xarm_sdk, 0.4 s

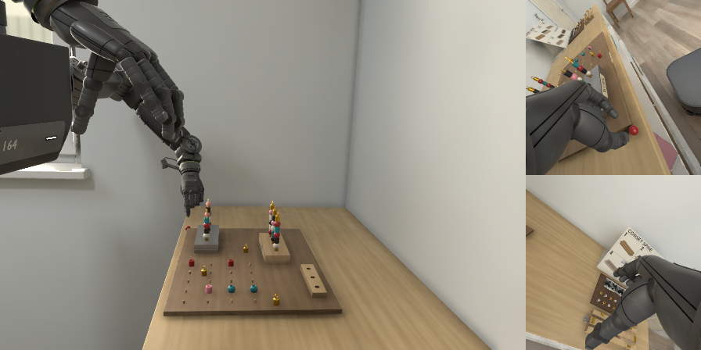R 434 -307 378, 0 0 -100, 100 0 0, 81, tips 13 -10 103, 18 89 104, 3 90 105, -11 90 102, -24 88 86. L 288 455 61, 0 0 -100, -36 93 0, 13, tips 13 -21 105, 13 -58 105, 5 -37 62, -8 -34 55, -18 -33 50. Base. Camera 608 -711 416, -8 98 -20, 100 9 3
right.set_servo_cartesian([434.4, -307.2, 377.7, -179.9, 0.0, 90.0])
right.set_gripper_position(850)
right.move_thumb(12.5, -10.4, 103.3)
right.move_index(17.7, 89.0, 104.3)
right.move_middle(3.3, 89.6, 105.3)
right.move_ring(-10.5, 89.9, 102.2)
right.move_little(-23.7, 87.9, 85.8)
left.set_servo_cartesian([288.2, 455.0, 60.6, 180.0, 0.0, -158.7])
left.set_gripper_position(142)
left.move_thumb(12.9, -21.2, 104.7)
left.move_index(13.2, -57.9, 105.5)
left.move_middle(5.2, -36.7, 62.3)
left.move_ring(-8.1, -34.0, 55.1)
left.move_little(-18.0, -32.7, 49.9)
base.move(0.0, 0.0, 0.0)

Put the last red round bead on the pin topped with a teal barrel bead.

right.set_servo_cartesian([434.5, -307.1, 377.7, -179.9, 0.0, 90.0])
right.move_thumb(12.5, -10.3, 103.3)
right.move_index(17.8, 89.0, 104.3)
left.set_servo_cartesian([288.1, 454.2, 59.8, 180.2, 0.3, -139.3])
left.set_gripper_position(140)
left.move_thumb(12.8, -21.4, 104.7)
left.move_index(13.1, -57.7, 105.5)
left.move_middle(5.4, -36.8, 62.0)
left.move_ring(-8.2, -34.0, 54.6)
left.move_little(-17.7, -32.7, 50.0)
base.move(-0.1, 0.1, 0.0)
